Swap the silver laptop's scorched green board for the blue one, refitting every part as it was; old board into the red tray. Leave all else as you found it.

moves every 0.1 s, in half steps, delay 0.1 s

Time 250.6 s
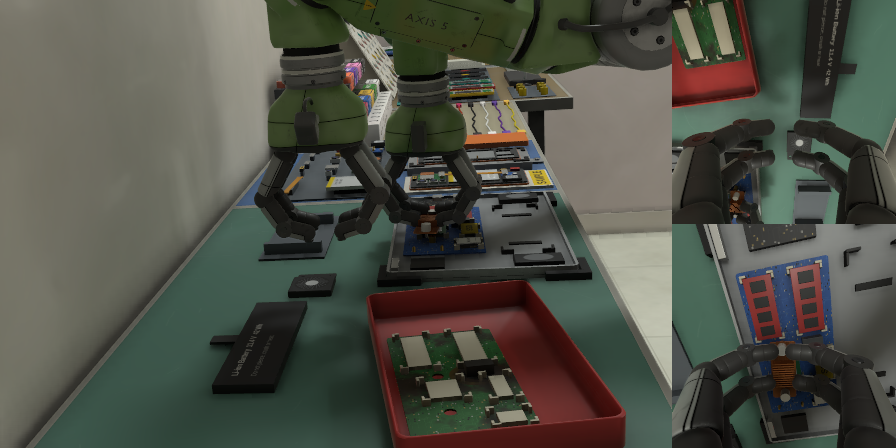C515 R523567497501600505596500474006t519488630i518509630m482516629r482483630e586518535 L493554450500600500401500511018t518517631i518483630m482483630r482517630e569507454

R503504501
hold
R503504503
hold
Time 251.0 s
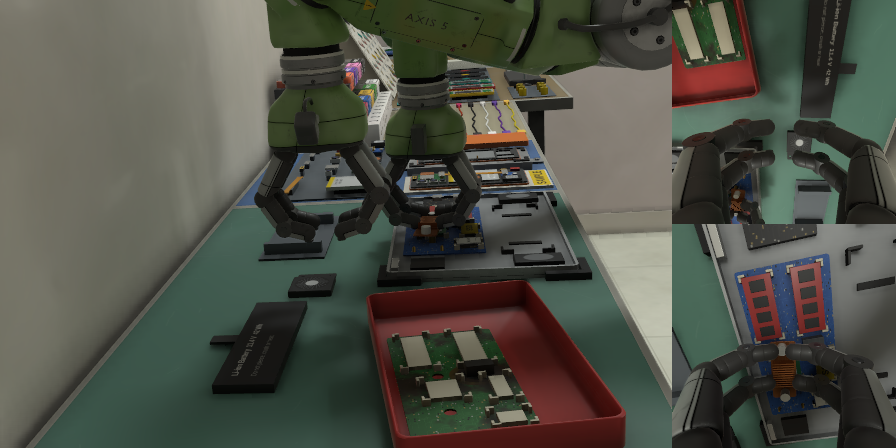C515 R523568497501600505596500474006t519488630i518509630m482516629r482483630e586518535 L493554450500600500401500511018t518517631i518483630m482483630r482517630e569507454

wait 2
Rt500508496i500487493m500487494r500513494
Rt500500501i500499500m500499500r500501500
R503500503t500499500i500501500m500501500r500499500
Rt500498500i500502500m500502500r500499500
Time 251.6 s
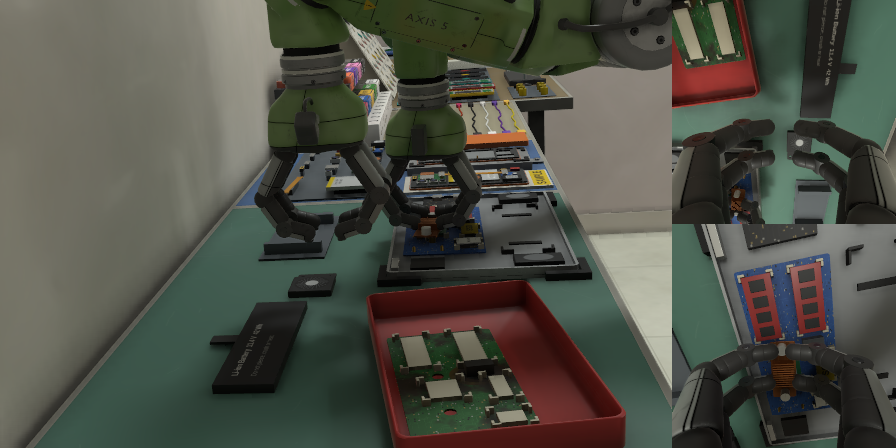C515 R523568497501600505596500474006t519487630i518509630m482516630r482483630e586518535 L493554450500600500401500511018t518517631i518483630m482483630r482517630e569507454

R503500501t500498499i500503500m500502499r500498499
R503498501t500497500i500503500m500502500r500498500
R503496501t500493500i500510500m500506500r500494500
R503494501i500509501m500505501
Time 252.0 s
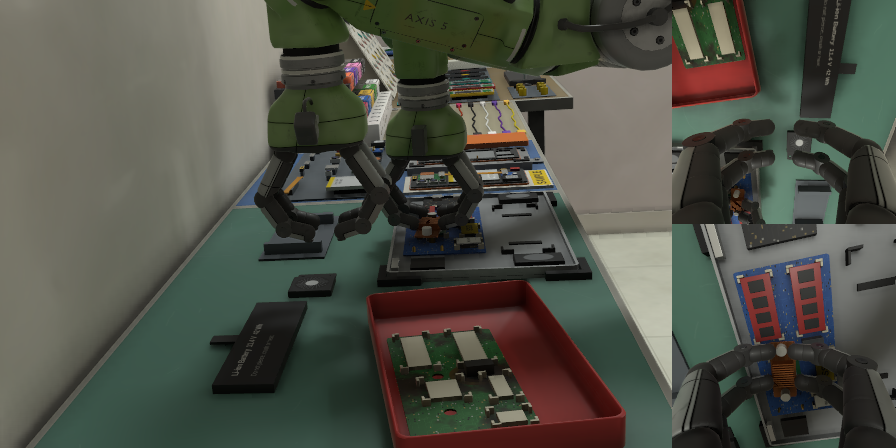C515 R523568497502600505596500474012t519485630i518512630m482519630r482480630e586518535 L493554450500600500401500511018t518517631i518483630m482483630r482517630e569507454

R501488502m500502501r500498501
R499484498498500501500m500499500r500502500
R497486488496500502500m500498500
R493490479493500503500i500501500m500499500
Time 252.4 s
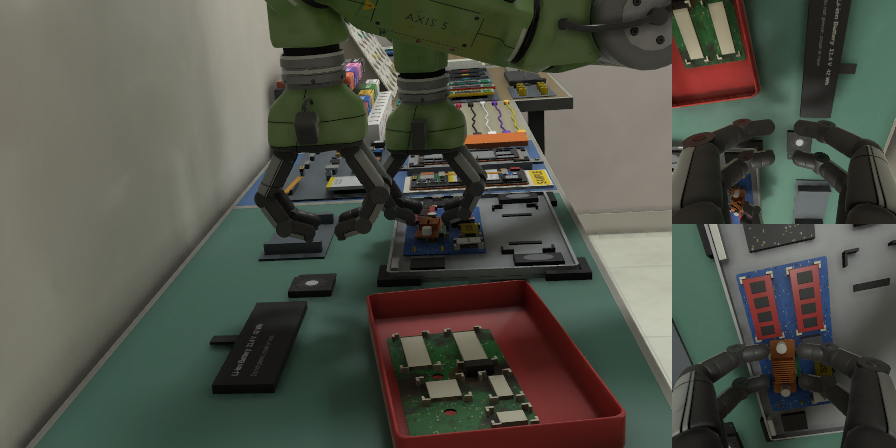C515 R523566497501600505596500474026t519478630i518520631m482523630r482477631e586517535 L493554450500600500401500511018t518517631i518483630m482483630r482517630e569507454

R492494477492500501500
R492496482494500501500
hold
R502498499
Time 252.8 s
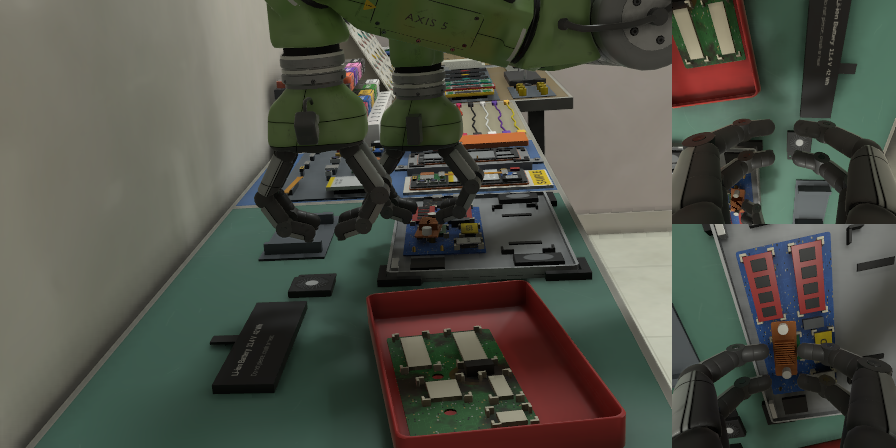C515 R521565492500600500596500474027t519478630i518521631m482522630r482479630e584517534 L493554450500600500401500511018t518517631i518483630m482483630r482517630e569507454

hold
hold
hold
hold
R503506501496498502500
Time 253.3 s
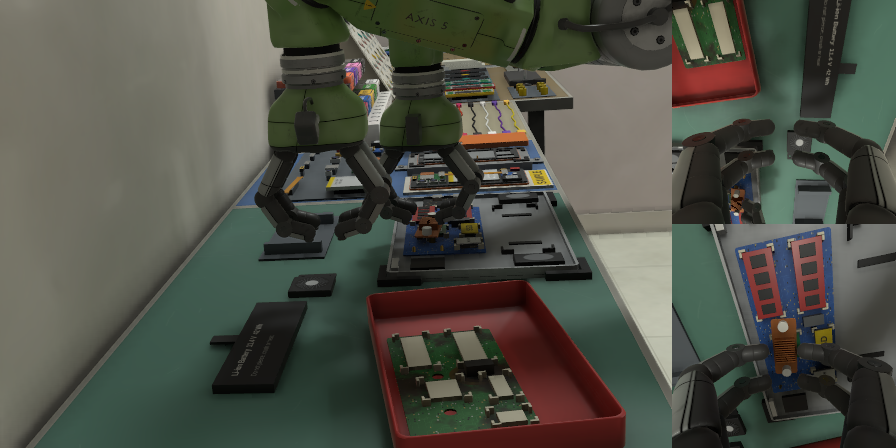C515 R521565492500600500596500474027t519478630i518521631m482522630r482479630e584517534 L493554450500600500401500511018t518517631i518483630m482483630r482517630e569507454

R503512503494494502500
R504514505493492503500
R506514504493492503500
hold
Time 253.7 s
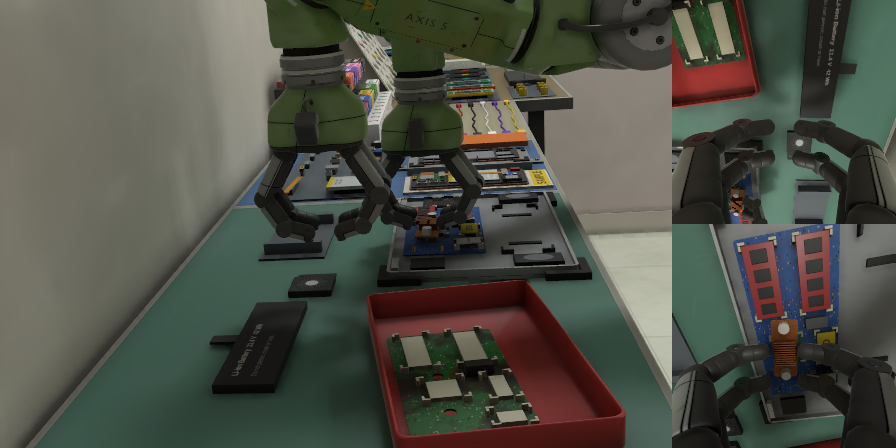C515 R521567492499600496597500477027t519478630i518521631m482522630r482479630e586519535 L493554450500600500401500511018t518517631i518483630m482483630r482517630e569507454

hold
hold
hold
Rt500505500i500495500m500495500r500505500
hold
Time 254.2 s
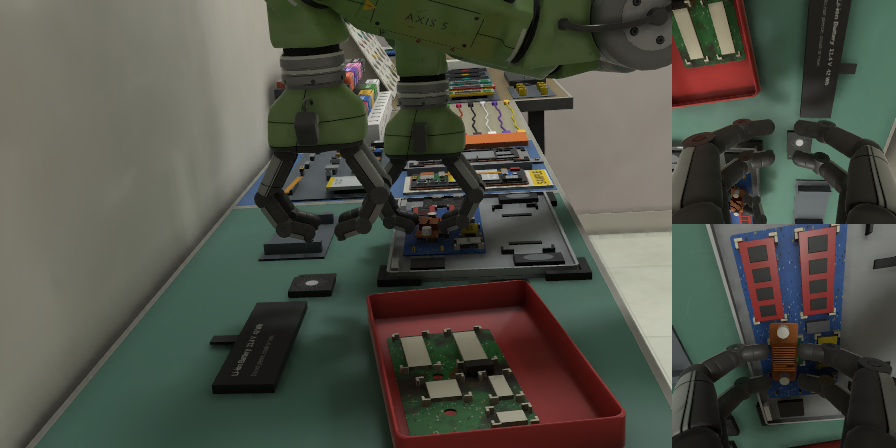C515 R521568492498600495598500479027t519478630i518521631m482522630r482479630e587520536 L493554450500600500401500511018t518517631i518483630m482483630r482517630e569507454

Ri500495500m500495500
Rt500498500i500500499m500495500r500505500
Ri500500499m500495500r500505500
Rm500495500
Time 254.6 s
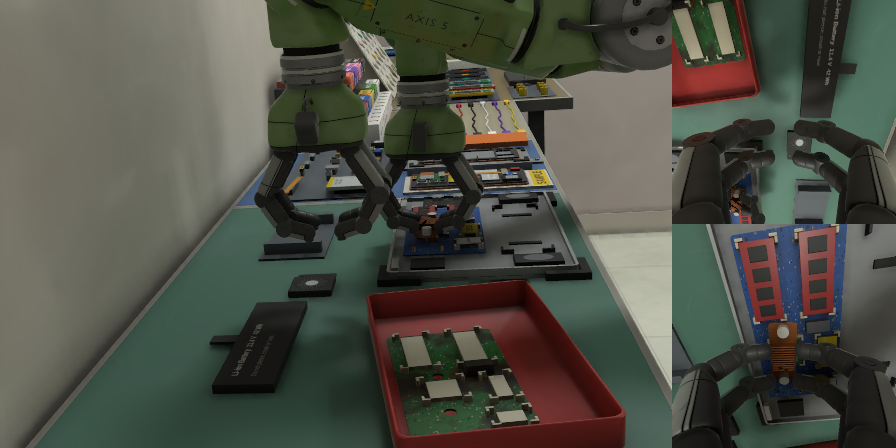C515 R521568492498600495598500479021t519481630i518518631m482516630r482484630e587520536 L493554450500600500401500511018t518517631i518483630m482483630r482517630e569507454

Rm500495500r500505500
Rm500495500r500505500
Rt500504499i500495498m500496498r500504498
Rt500511495i500485493m500486491r500513491
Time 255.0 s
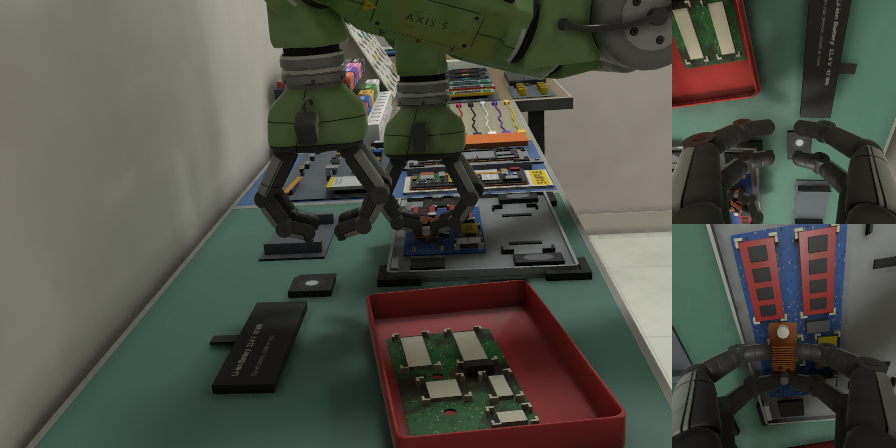C515 R521568492498600495598500479023t519480630i518519630m482512631r482488631e587520536 L493554450500600500401500511018t518517631i518483630m482483630r482517630e569507454

Rt500516491i500478486m500478483r500521483
Rt499516491i500477485m500477482r500523483
hold
hold
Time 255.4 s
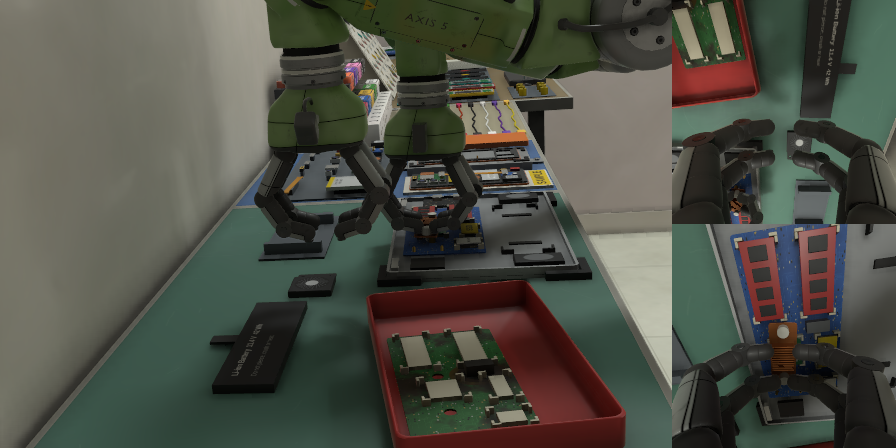C515 R521568492498600495598500479017t519483629i518516629m482511630r482489630e587520536 L493554450500600500401500511018t518517631i518483630m482483630r482517630e569507454

Rt501515491
hold
hold
hold
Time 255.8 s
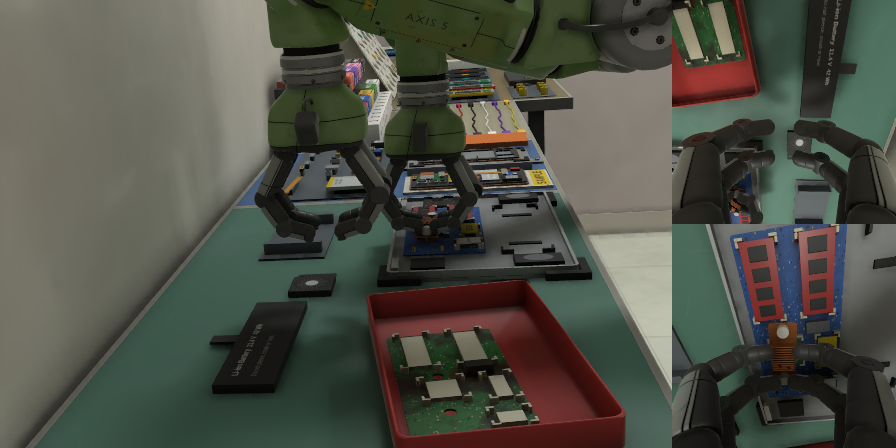C515 R521568492498600495598500479017t519483630i518516629m482511630r482489630e587520536 L493554450500600500401500511018t518517631i518483630m482483630r482517630e569507454

R503498501497500499500
R503498501496500500500
R501498502492500501500
R502496504488500503500
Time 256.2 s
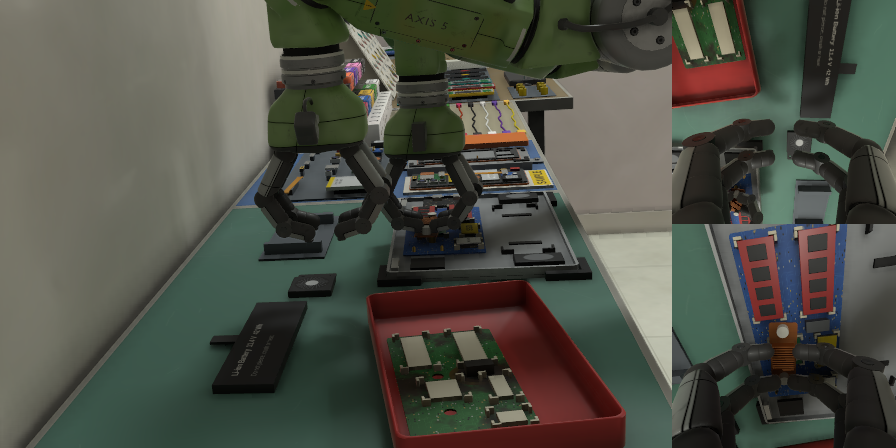C515 R521568492499600493598500479017t519483630i518516629m482511630r482489630e587520536 L493554450500600500401500511018t518517631i518483630m482483630r482517630e569507454

R503496503483500505500
R503496503480500504500
R503496503482496503500
R503496503486492504500
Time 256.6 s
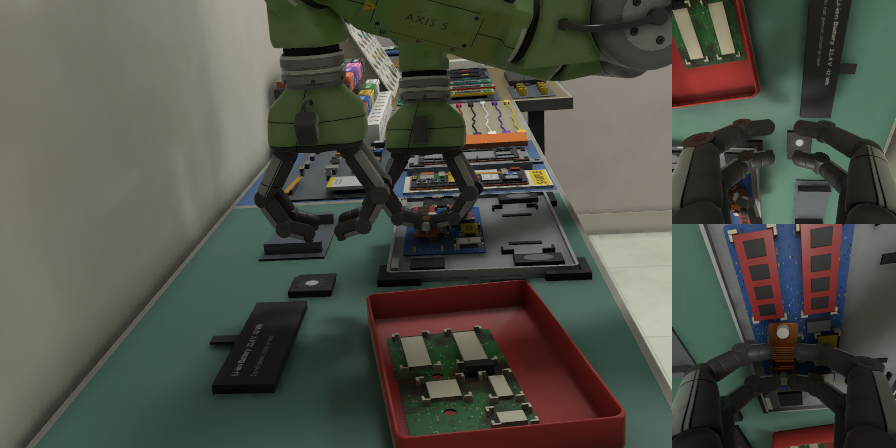C515 R521568492496598482598500479017t519483630i518516629m482511630r482489630e590522540 L493554450500600500401500511018t518517631i518483630m482483630r482517630e569507454

R505498502492490501500
R506500499497488499500
R504500498500490500500
R502500499500494500500
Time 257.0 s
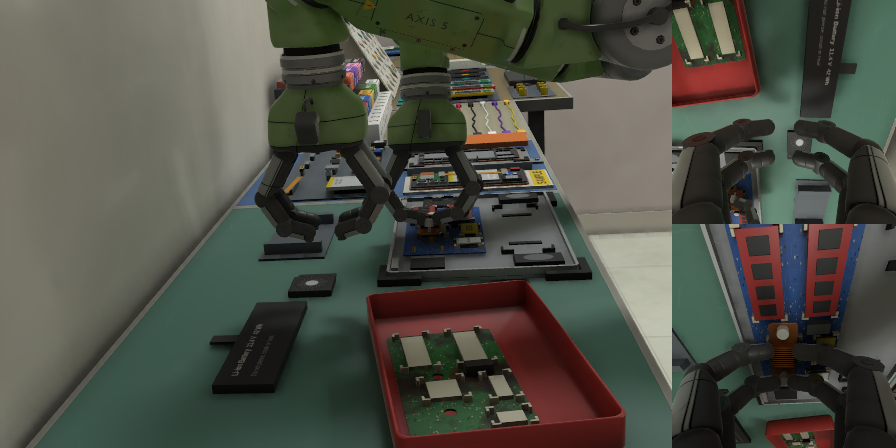C515 R522567492497597475599500486017t519483630i518516629m482511630r482489630e591523542 L493554450500600500401500511018t518517631i518483630m482483630r482517630e569507454

R503500501504498500500
R503502501509500501500
R503502501511500500500
R500502500508500499500
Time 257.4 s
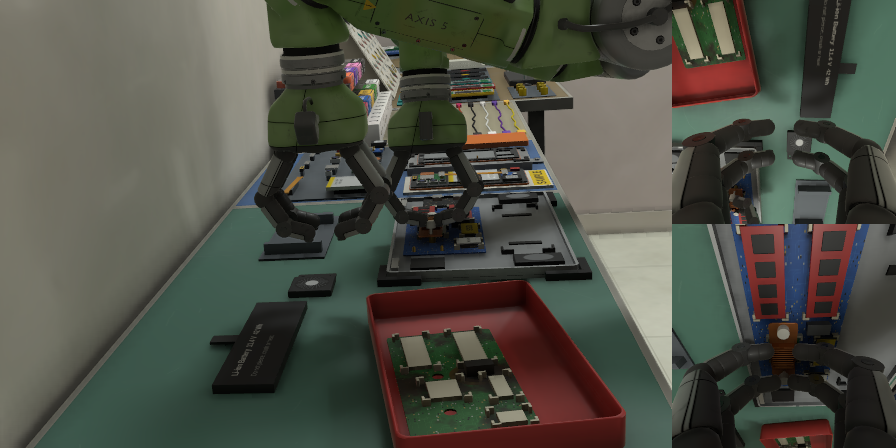C515 R522567492497598479599500489017t520483630i518516629m482511630r482489630e591523541 L493554450500600500401500511018t518517631i518483630m482483630r482517630e569507454

R502502499506500498500
R503502501504500500500
R503502501t499515490i500476484m500477484r500523485
R503502501504500500500
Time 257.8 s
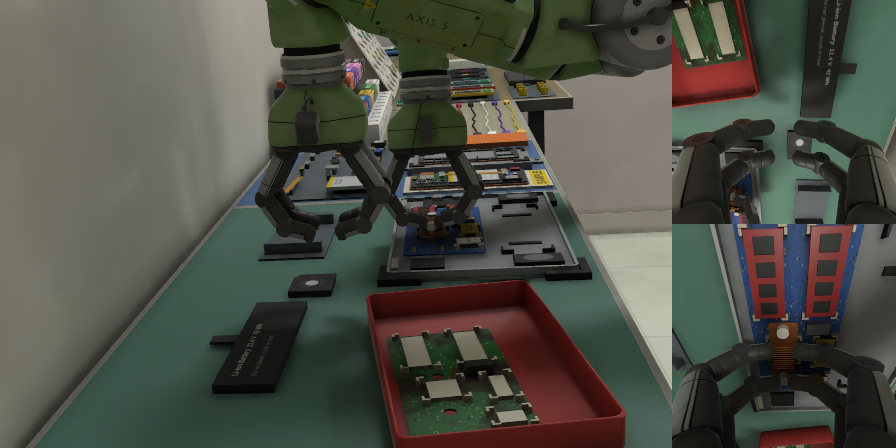C515 R522568492498599483599500489017t520483630i518516630m482511630r482489630e590522539 L494554450500600500401500511018t518517631i518483630m482483630r482517630e569507454

R503502503
R502502504502500499500
R501502502502500499500
R501504502504500498500
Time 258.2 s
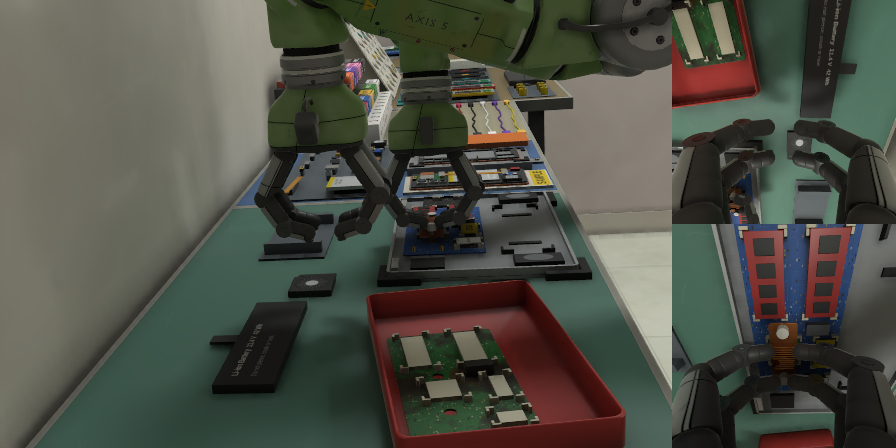C515 R522568492498599485599500489017t519484630i518516630m482511630r482489630e589521539 L493554450500600500401500511018t518517631i518483630m482483630r482517630e569507454

hold
R503504501504500500500
R503506501506500499500
R503506501506500499500
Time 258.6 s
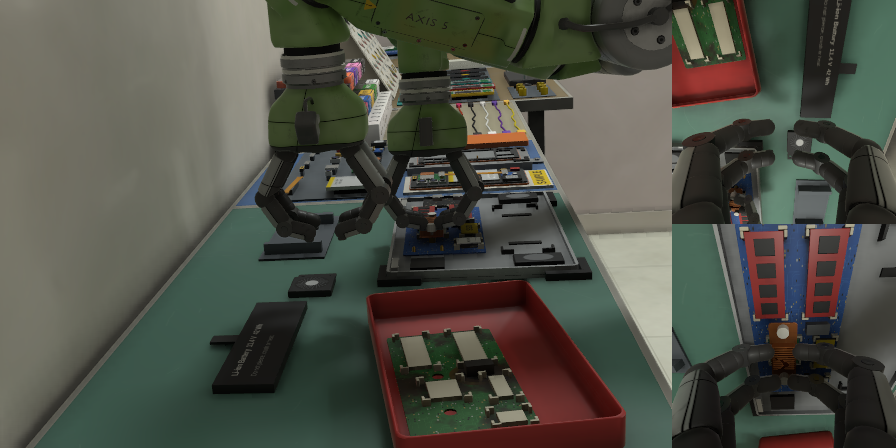C515 R522568492499599487599500489017t519484630i518516630m482511630r482489630e589521538 L494554450500600500401500511018t518517631i518483630m482483630r482517630e569507454

R503506503
R503506503504500498500
hold
hold
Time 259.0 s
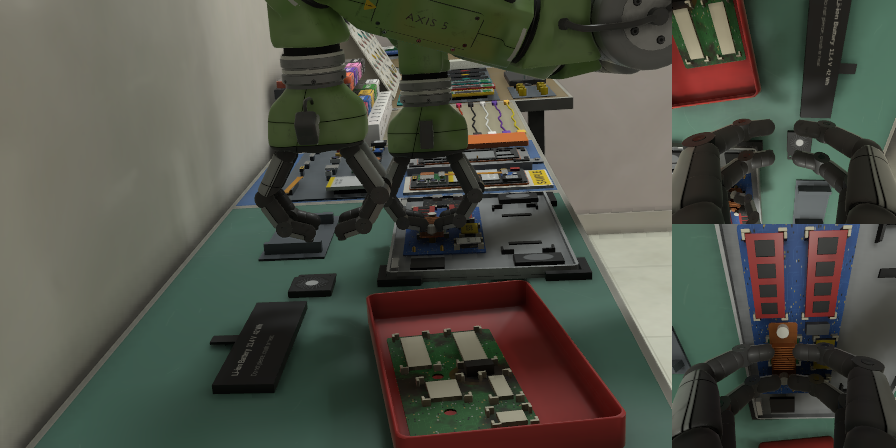C515 R522568492499600491599500489017t519484629i518516629m482511630r482489630e588520537 L494554450500600500401500511018t518517631i518483630m482483630r482517630e569507454

Rt500512493i500481489m500482489r500518489
R503504503t500504498i500493497m500493497r500507497
Rt500499500i500500501m500500501r500500501
R503502503i500501500m500501500r500499500
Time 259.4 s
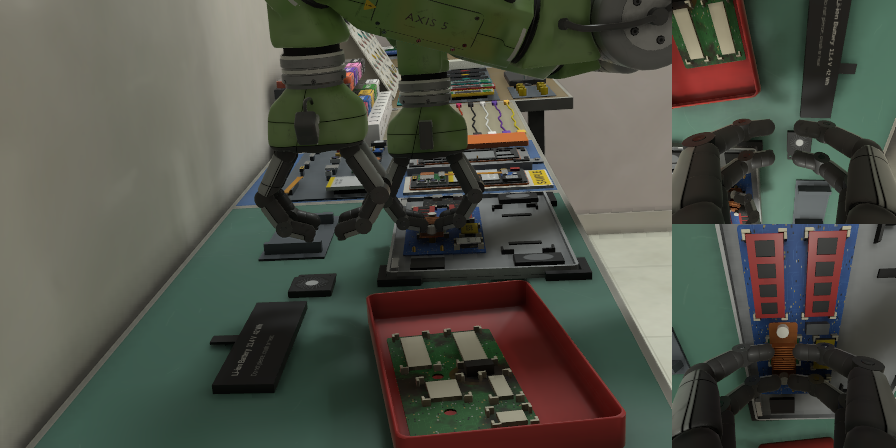C515 R522568492499600491599500489017t519484629i518516630m482511630r482489630e588520537 L493554450500600500401500511018t518517631i518483630m482483630r482517630e569507454

Rt500498500i500502500m500502500r500498500
R503500501t500498500i500502500m500502500r500498500
R503498501t500494501i500505500m500507500r500493500
R501496502i500507501m500509500r500491500
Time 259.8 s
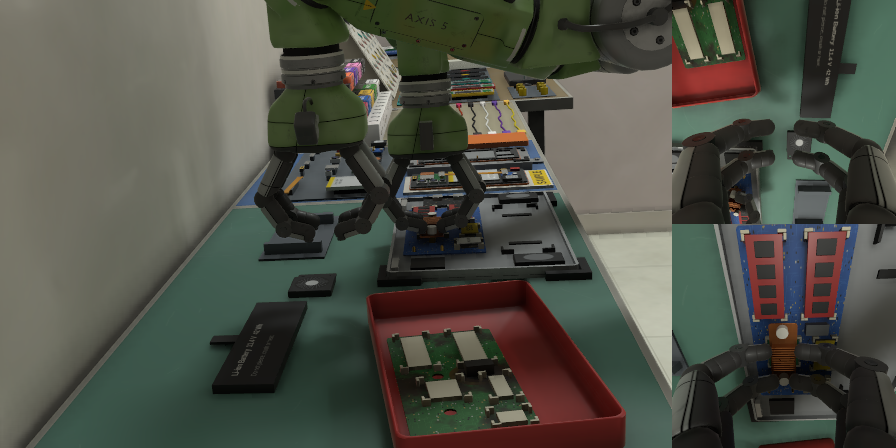C515 R523568492500600491599499489021t519481630i518518630m482513631r482487631e588520537 L493554450500600500401500511018t518517631i518483630m482483630r482517630e569507454

R501490502t500498501i500503501r500493500
R503484501t500501500i500499500m500504500
R502482499i500498500r500499500
R500484500
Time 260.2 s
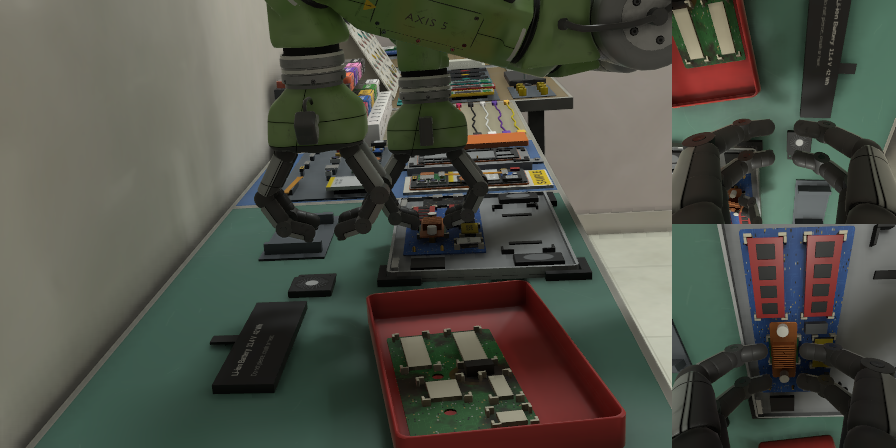C515 R523567492499600491599500489030t519477631i518523631m482521631r482479631e588520537 L493554450500600500401500511018t518517631i518483630m482483630r482517630e569507454

hold
hold
hold
Rt499505500i500495500m500495500r500505500
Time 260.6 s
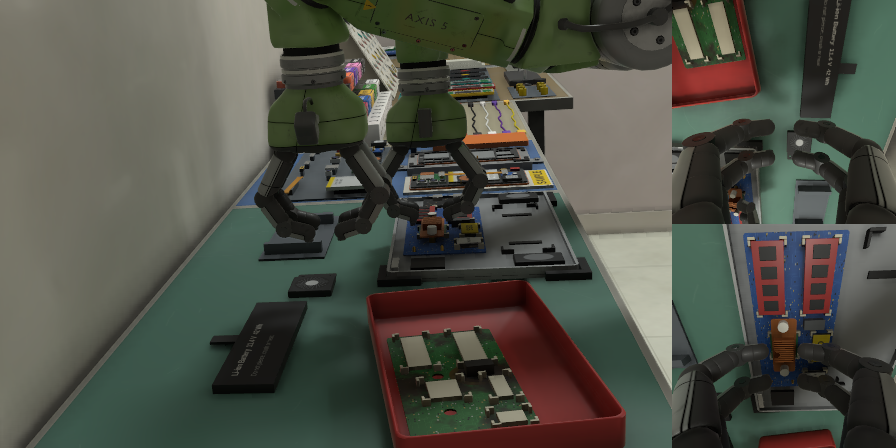C515 R522565492499600491599500489028t519478630i518522630m482521631r482479631e587519537 L493554450500600500401500511018t518517631i518483630m482483630r482517630e569507454

hold
Rt500504500i500495500m500495500r500505500
Rt500503500i500495500m500495500r500505500
Ri500495500m500495500r500505500
